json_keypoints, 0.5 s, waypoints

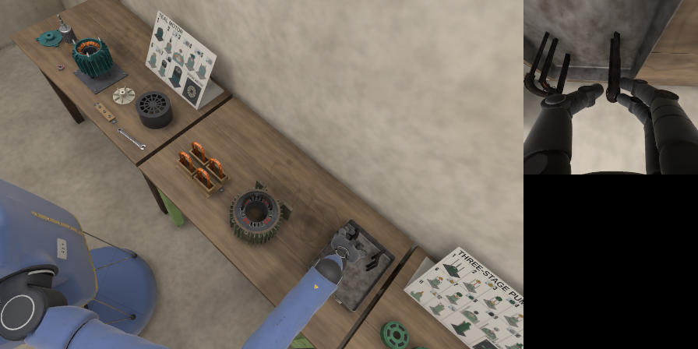R 1108 -445 113, 71 20 -68, -27 96 0, 24, tips 0 -24 177, 15 22 178, -15 22 178. Base. Camera 515 -570 1360, 28 38 -88, 88 -46 8
{"arm": {"points": [1023.7, -468.9, 194.0, 1114.4, -465.9, 112.5, 1102.6, -424.0, 112.5], "thumb": [0.0, -23.9, 176.7], "index": [15.2, 22.0, 178.0], "middle": [-15.2, 22.3, 177.9]}, "base": [0.0, 0.0, 0.000]}

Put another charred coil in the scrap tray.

{"arm": {"points": [1023.3, -468.8, 214.9, 1114.3, -467.0, 133.4, 1101.9, -422.8, 133.5], "thumb": [0.0, -25.2, 176.6], "index": [15.2, 23.6, 178.0], "middle": [-15.2, 23.7, 177.9]}, "base": [0.0, 0.1, 0.000]}
